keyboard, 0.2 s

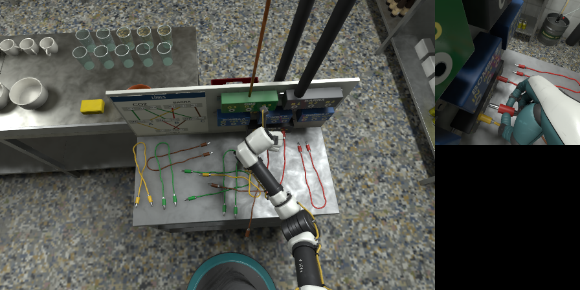R 187 1001 424, -26 88 39, 96 26 5, 3, tips 18 34 107, 18 58 108, 6 46 61, -10 44 55, -22 42 50. Base. Camera 2003, -1 93 36, 100 1 0

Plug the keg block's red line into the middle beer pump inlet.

> r1 s1 x3 middle 0 0 1 ring 0 0 1
